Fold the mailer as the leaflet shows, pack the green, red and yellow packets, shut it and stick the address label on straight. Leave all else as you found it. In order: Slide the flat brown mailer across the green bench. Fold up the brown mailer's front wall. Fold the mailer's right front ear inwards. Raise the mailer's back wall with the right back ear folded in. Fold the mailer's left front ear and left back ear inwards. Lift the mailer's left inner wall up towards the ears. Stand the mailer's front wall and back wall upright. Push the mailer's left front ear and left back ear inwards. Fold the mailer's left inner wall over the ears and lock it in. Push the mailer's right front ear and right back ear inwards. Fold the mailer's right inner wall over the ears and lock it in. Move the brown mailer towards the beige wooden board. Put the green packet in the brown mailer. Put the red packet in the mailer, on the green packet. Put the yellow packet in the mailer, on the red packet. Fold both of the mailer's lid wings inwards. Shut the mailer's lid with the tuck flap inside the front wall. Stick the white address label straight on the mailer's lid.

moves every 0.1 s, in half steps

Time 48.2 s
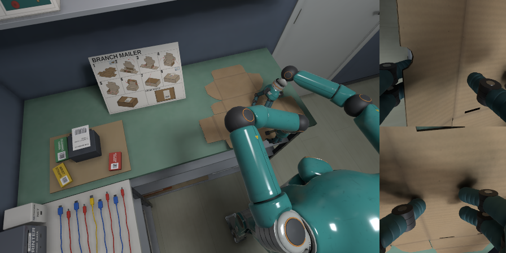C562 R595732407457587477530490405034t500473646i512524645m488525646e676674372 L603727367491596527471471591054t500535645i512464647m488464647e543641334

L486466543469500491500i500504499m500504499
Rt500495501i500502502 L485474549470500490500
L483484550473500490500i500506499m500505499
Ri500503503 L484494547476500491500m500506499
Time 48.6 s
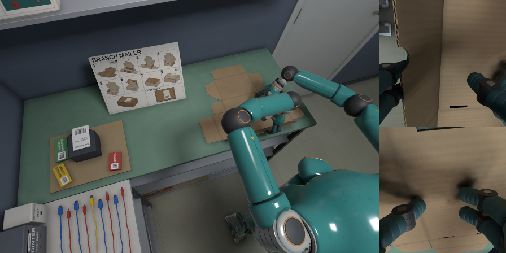C562 R595732407457587477531490405034t500473646i512524646m488525646e676674372 L600722376498600507470493595054t500535645i512464647m488464647e541643333

L485500542481500492500i500507499
Ri500503502 L491502528m500507499
Ri500504501 L496502512497500499500i500507499
Li500507500m500507500
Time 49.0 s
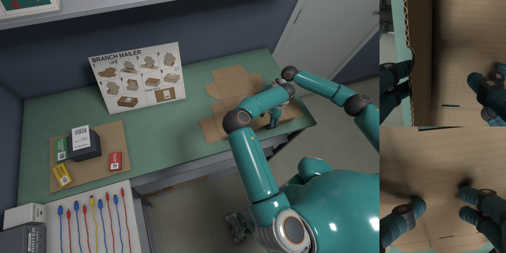C562 R594732407457587477531490405034t500474645i512524647m488525646e676674372 L599722379501600500470500595052t500535645i512466646m488466646e542646334

hold
Ri500504501 L492502507t500504500i500501500m500501500
L467502511503498493500t500513500i500489500m500489500e470496490
L441504515503498486500t500521500i500478500m500477500e438500479
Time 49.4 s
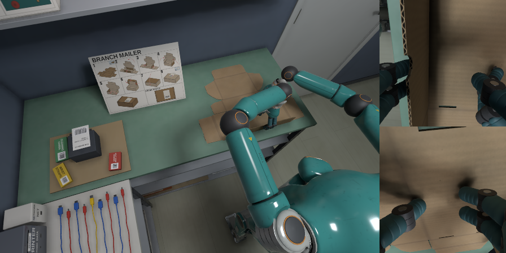C562 R594732407457587477531491405034t500474645i512525647m488525646e676674372 L595722380504600501469500595067t500543646i512459647m488459647e540646333

L433502517502500480500t500522500i500469498m500469498
Ri500505500 L442502516500500477500t500519500i500471497m500472497
L452502513497498476500i500479496m500480496
L462508507494498475500
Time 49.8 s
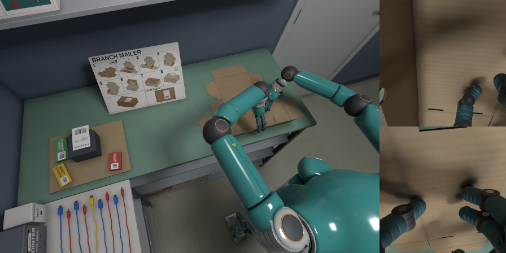C562 R594732407457587478531491405036t500473645i512528647m488525646e677674372 L585722383521598500469506595123t500564646i512425644m488425644e526649328

Rt500494501 L471522501492500479500i500498500m500497500
Ri500501500 L477534497493500485500i500503501m500503501
Ri500498500 L488542496495500491500i500507503m500507503
Rt500498501m500499500 L495544499496500498500i500511504m500510504
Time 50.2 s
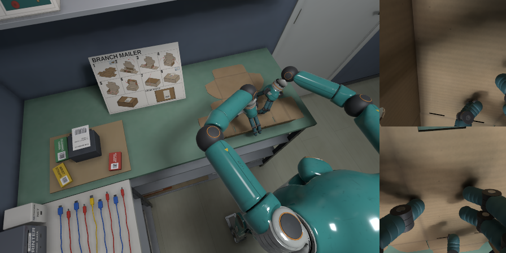C562 R594733407457587478531491405038t500472645i512529647m488525646e677674372 L582728381531595496470514594126t500566646i512422643m488424643e521656325

Rt500507499i500493499m500494499 L500544496i500514505m500511504
Rt500514496i500489497m500490497 L502542492i500514504m500512503e500514500
Rt500517495i500486496m500489497 L501528495500500500500i500512503m500510502
Rt500510498i500489498m500495499 Lt500499501i500511503
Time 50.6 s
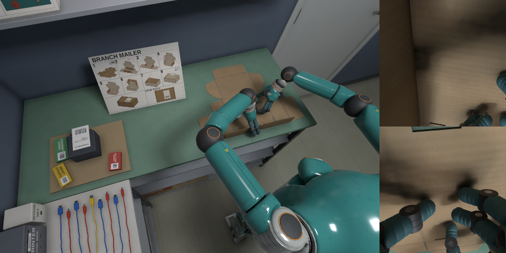C562 R594733406458587476531489406016t500486641i512523644m488515644e676675372 L582732380531595497469513594115t500567645i512433645m488437647e521658325

Rt500490503i500502502m500509502 Lt500496502i500508503m500503501
Rm500511503 Li500505502m500501501
Rt500489503i500503503
Rt500492503i500503503
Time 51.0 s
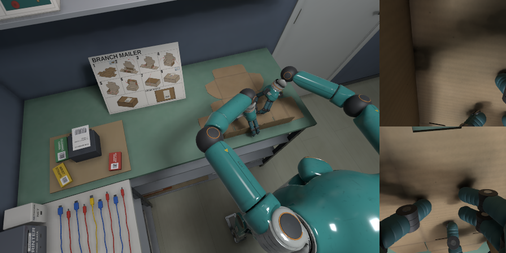C562 R594733406458587476531489405028t500479644i512524646m488525647e676675372 L582732380530595498469512594113t500566646i512435646m488438648e521658325

R505510504t500491503
R508486502502504499500t500491502i500504502
R518460499502506499500t500490502
R544442495498504501500t500496501i500501500
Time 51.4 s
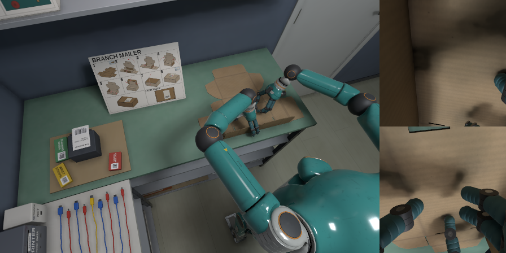C562 R597727406457588478528489405039t500470646i512527648m488525647e680673373 L582732381530595498469512594111t500565647i512435646m488438648e520658325

R575442490495502503500t500502500i500499499
R591450485494502506500e598474488
R593454479494500506500t500503499i500499499
R592458470494500506500
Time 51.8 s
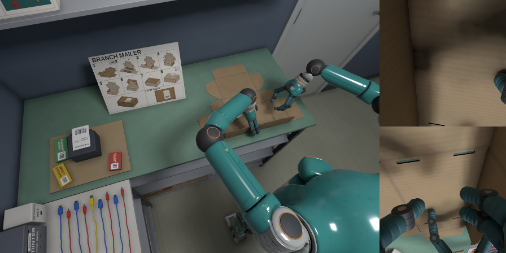C562 R616716401454585475527487405036t500473646i512526647m488525647e700667371 L582732381530595498469512594111t500564647i512435646m488438648e521658325

R588468461493500504500
R583484448493500504500
R572508441493500504500e584494457
R549550457493500504500e557512466
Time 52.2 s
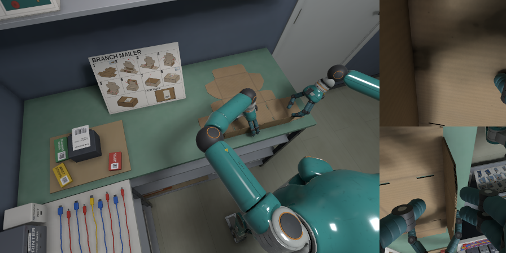C562 R633714390451583473527485405035t500473645i512526647m488525647e720665362 L582732381530595498469512594111t500565647i512435646m488438648e521658325

R525580483490500506500e522536482
R501568525477502509500e473548509
R481532561468504510500
R461510563476502507500
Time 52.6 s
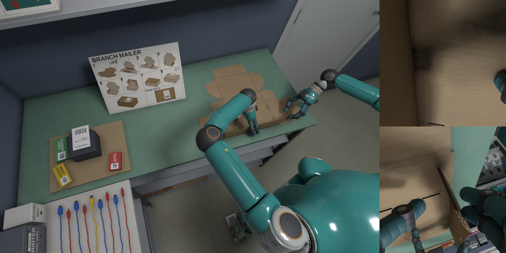C562 R632725396445574460527471408036t500473645i512526647m488527647e716673363 L582732381530595498469512594110t500564647i512436647m488438648e521658325

R451506546
R435504520
R425502499m500497499
R424502475499502498500
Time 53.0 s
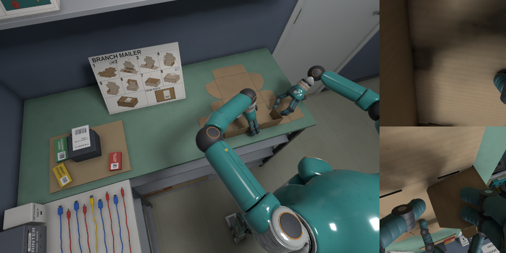C562 R618725399445573459527469409035t500473645i512526647m488526647e702677368 L582732381530595498469512594110t500564647i512436647m488438648e521658325

R441502463e484500505
R480502486m500499500
R525500522 Li500502501m500499500
R561502543500500500500m500501500 Lt500499500
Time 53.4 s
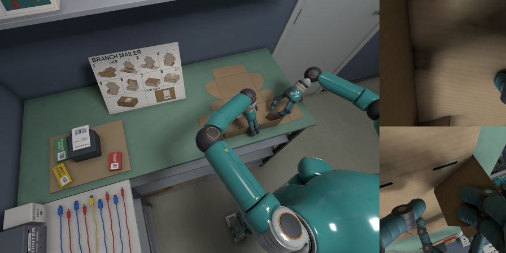C562 R617725398445573459527469409034t500473645i512526647m488524646e701676369 L582732381530595498469512594111t500564647i512436647m488438648e521658325

R577500547499504498500
R561488547492530479500m500502500 Lt500498501i500503501m500501500
R533478548484560458500e516448507 Lt500498501
R514476550483578449500
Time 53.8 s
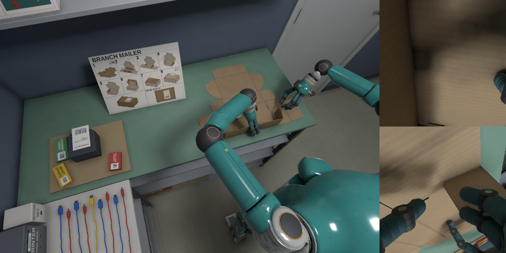C562 R628722408449581470492460409035t500473645i512526647m488525646e705671368 L582732381530595498469512594111t500564647i512436647m488438648e521658324

R508482556483584452500
R500494563486588457500
R490506569488590461500
R480518571491594466500e448474518
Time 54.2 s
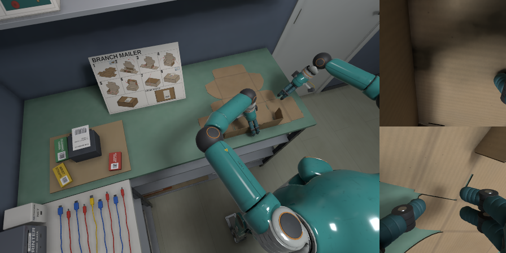C562 R628721422463592490428465440035t500473645i512526647m488526646e700662371 L582732381530595498469512594111t500564647i512436647m488438648e521658325

R476526568495592473500e440480517
R484520547500560484500
R492508519501522495500
hold
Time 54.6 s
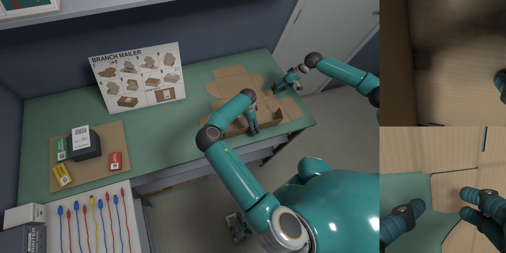C562 R625724430470595502409472470035t500473645i512526647m488526646e692660373 L582732381530595498469512594110t500564647i512436647m488438648e521658325

hold
R501502502500500500500
hold
R496512500501500495500t500498500i500502500m500502500
R482534497504500484500
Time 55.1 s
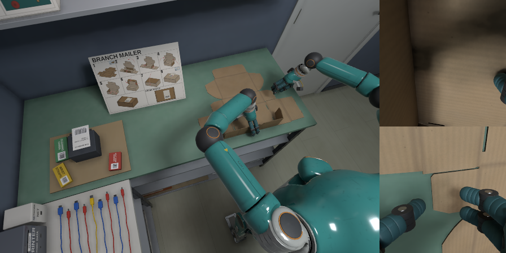C562 R625725430472596503408474470036t500473645i512526647m488526646e691660373 L582732381530595498469512594110t500564647i512436647m488438648e521658325

R476546496505500481500t500498500i500502500
R484544496
R489530497
R486516497
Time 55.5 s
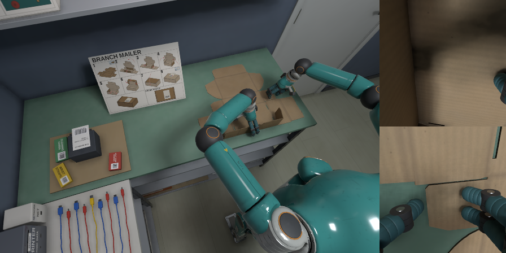C562 R622732429480598505406483469039t500471645i512528647m488527646e685662374 L582732381530595498469511594110t500564647i512436647m488438648e521658325

R477510493
R473510493
R478510495
R486510497498500501500
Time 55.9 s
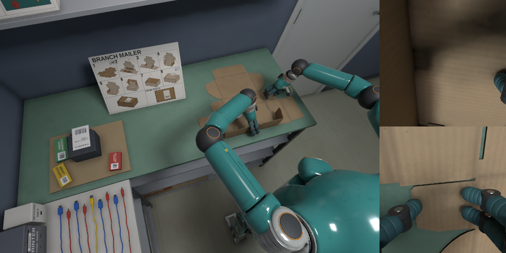C562 R618732428481598506406483470042t500469645i512528647m488527646e683662374 L582732381530595498469511594111t500564647i512436647m488438648e521658325

hold
Rt500503501
Rt500504501
R492508498
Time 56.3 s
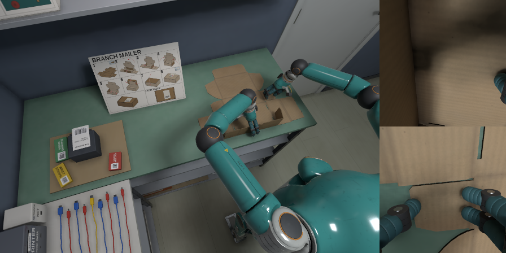C562 R618732428481598506406484470042t500468646i512528647m488527646e682662374 L582732381530595498469511594111t500565647i512436647m488438648e521658325

R492502498498498501500t500505500
R489496497500500496500t500506500
R486494497502500487500t500506499
R484490496505502481500t500507499
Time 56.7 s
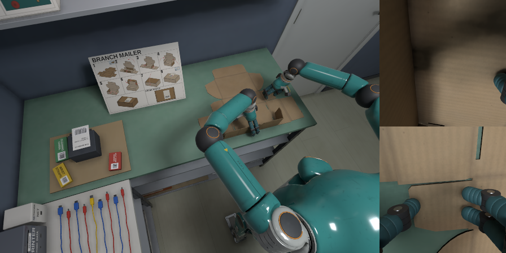C562 R617731428489599507405492470043t500467647i512528647m488528646e680661375 L582732381530595498469511594110t500564647i512436647m488438648e520658325

R481490495508502474500t500508498
R478492495509502472500t500509498
R475492494507502470500t500510498
R473492493509502472500t500511497
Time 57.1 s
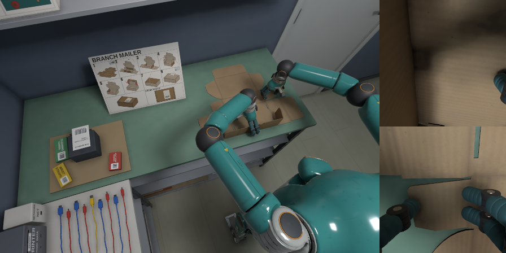C562 R615729427511598514405515473044t500466647i512528647m488528646e668658374 L582732381530595498469512594110t500564647i512436647m488438648e521658325

R472492491508502474500t500512497
R489488497501500495500t500513497e480486498
R521478511488498531500t500514497e572484510
R547478523479494562500t500515496e634500513
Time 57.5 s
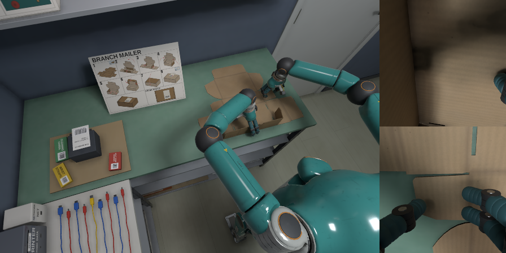C562 R616725428504599512404507472034t500477644i512528647m488528646e667655374 L582732381530595498469511594111t500565647i512436647m488438648e521658325

R555498530475492576500t500502499
R540514532476506577500t500494502
R521526532472534570500t500492502
R507522526472542554500
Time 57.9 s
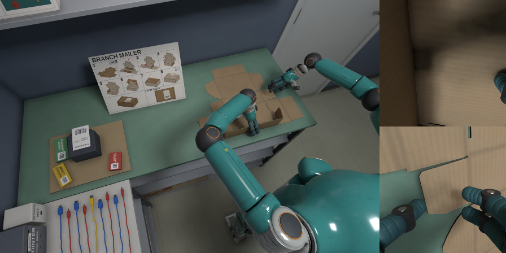C562 R622728434453588498412453487038t500473645i512528647m488528646e689665373 L582732381530595498469511594111t500565647i512436647m488438648e520658324

R502514515483526526500
R500504504495508508500
hold
hold
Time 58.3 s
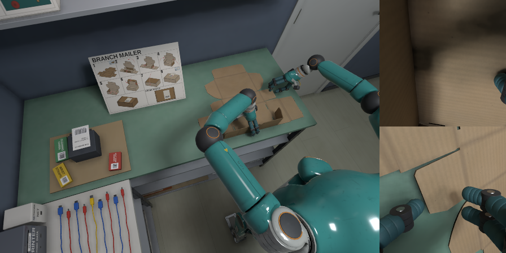C562 R622728435447585497415447495039t500472645i512528647m488528646e691669372 L582732381530595498469512594111t500565647i512436647m488438648e521658325

hold
R499504503
R498506504
R498506504
hold
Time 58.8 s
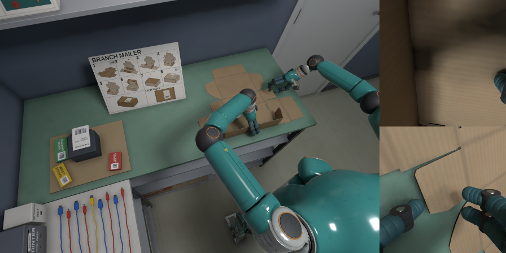C562 R622729435447585497415447495039t500472645i512528647m488528646e690670373 L582732381530595498469511594111t500565647i512436647m488438648e521658325

hold
R510506497499512526500
R514508492500522547500
R508508493500518535500e566532474
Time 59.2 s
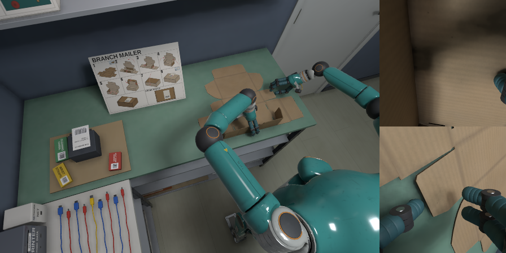C562 R624730434431572503428431503039t500472645i512528647m488528646e700675369 L582732381530595498469511594111t500565647i512436647m488438648e521658325

R488500496
R483496499
R490494499
R495488499t500501500
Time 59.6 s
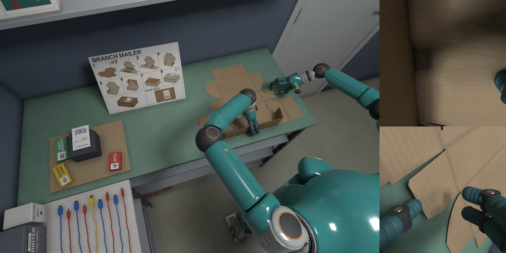C562 R622728433430571504429430504042t500469645i512528647m488528646e702675369 L582732381530595498469511594111t500565647i512436647m488438648e521658325

R493486500
R490480499t500502500
R487476498
R484474496t500503500
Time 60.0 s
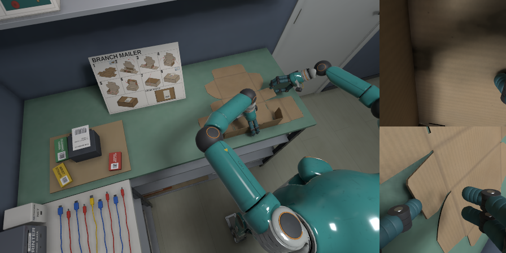C562 R620723433430571504429429504042t500469645i512528647m488528646e703673369 L582732381530595498469511594111t500565647i512436647m488438648e521658325

R485476498
R503492505499494491500
R522510513499488482500t500503500
R518534515499486475500
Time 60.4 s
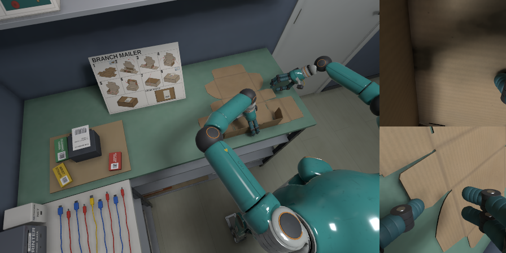C562 R622722434436577500423436500039t500472645i512528647m488528646e700670370 L582732381530595498469511594111t500565647i512436647m488438648e521658324

R504552511499488475500t500499500
R497540507500492484500
hold
R502502503501500497500
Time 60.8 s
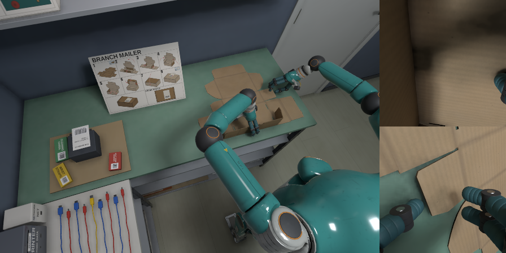C562 R622728435444583497418444496040t500471645i512528647m488528646e692671372 L582732381530595498469511594111t500565647i512436647m488438648e521658325

hold
R499502503500500500500
R497508499498498508500
R492514495499496514500
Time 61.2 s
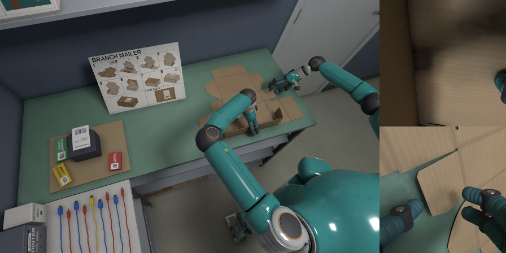C562 R622729435441581496419441495040t500471645i512528647m488528646e692671372 L582732381530595498469511594111t500565647i512436647m488438648e521658325

R484512493499498510500
R475502494
R476496496501500497500
R480490498499502491500
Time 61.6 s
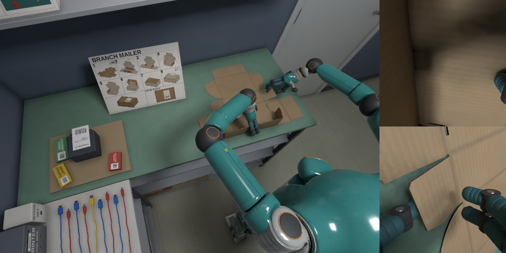C562 R618729433440580497420440495040t500471645i512528647m488528646e691673372 L582732381530595498469511594111t500565647i512436647m488438648e521658325

R472484508499520479500e481460511
R463480513502534468500
R466480502514508473500
R474486488528470481500
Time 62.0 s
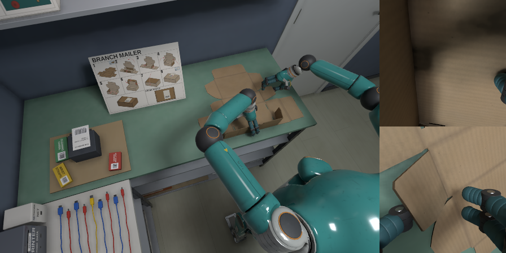C562 R612725434455589507411455498041t500470646i512528647m488528646e687664374 L582732381530595498469511594111t500565647i512436647m488438648e521658325

R480488482533450485500t500501500
R480486482532450483500
R472486484519470481500
R465488488506492480500t500502500
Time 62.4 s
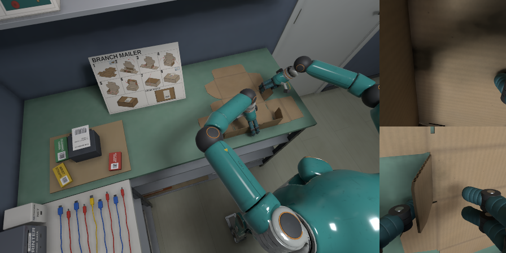C562 R607722430464593513411471465041t500469646i512528647m488528646e685660374 L582732381530595498469511594111t500565647i512436647m488438648e520658324

R474494495501502486500
hold
Rt500503499
R501502502500500500500
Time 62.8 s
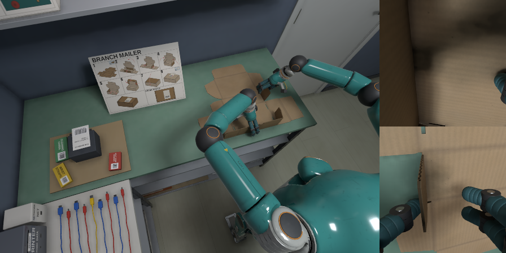C562 R605721429469594513409475466040t500471646i512528647m488528646e680658375 L582732381530595498469511594111t500565647i512436647m488438648e521658325

hold
Rt500501500i500496500m500497501
Ri500495500m500496500
Rt500499500i500495500m500495500
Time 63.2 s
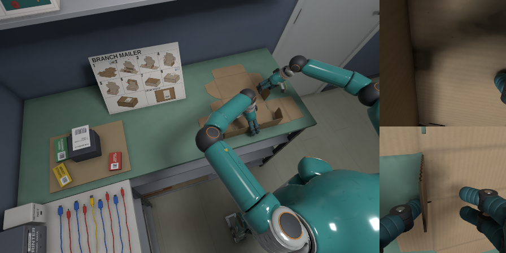C562 R605721429469594513409475466037t500471646i512524647m488525647e680658375 L582732381530595498469511594111t500565647i512436647m488438648e521658325

Rt500501500i500495500m500495500
Rt500501500i500495500m500495500
Rt500501500i500495500m500495500
Ri500495500m500495500
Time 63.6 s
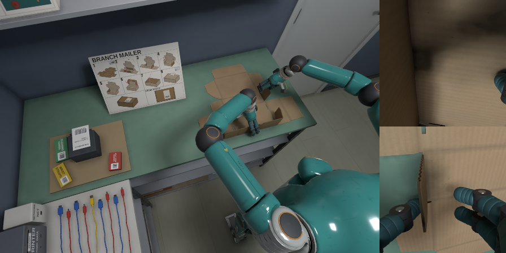C562 R605721429469594513409475466032t500470646i512519647m488519647e680658375 L582732381530595498469511594111t500565647i512436647m488438648e521658325

Ri500495500m500495500
Ri500495500m500495500
Ri500495500m500495500
Ri500495500m500495500
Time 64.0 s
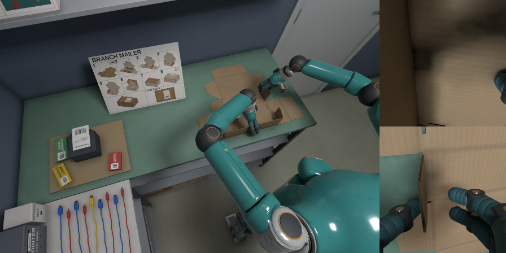C562 R605721429469594513409475466026t500470646i512513647m488513647e680658375 L582732381530595498469511594111t500565647i512436647m488438648e521658325

Ri500495500m500495500
Ri500495500m500495500
Ri500495500m500495500
Ri500494500m500495500
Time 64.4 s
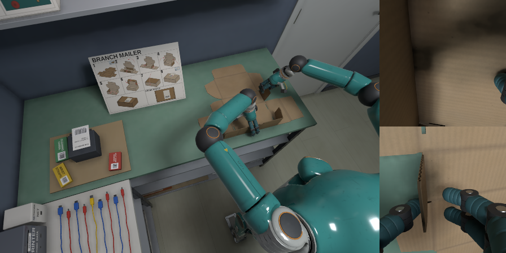C562 R605721429469594513409475466020t500470646i512507647m488508647e680658375 L582732381530595498469511594111t500565647i512436647m488438648e521658325

Rt500502499i500499499m500499499
Rt500507498i500497498m500497498
Rt500513496i500494496m500494496
Rt500515496i500491496m500491496
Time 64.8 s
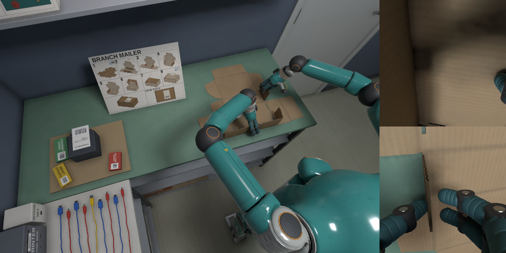C562 R605722429469594513409475466007t500478643i512502644m488503644e680658375 L582732381530595498469511594111t500565647i512436647m488438648e521658325

Rm500493497
Rt500509498i500494498m500494498
Ri500494498m500495499
Rt500508498
Rt500508497i500493497m500494498
R499502503t500509497
Ri500493497m500493497
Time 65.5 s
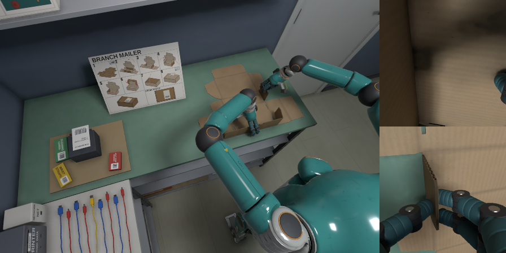C562 R605721429469594513409475466000t500483643i512499644m488499644e680658375 L582732381530595498469511594111t500565647i512436647m488438648e521658325

hold
Ri500493497
Rt500510496
R503498498504500500500i500493497
R510494489512502497500e532478499
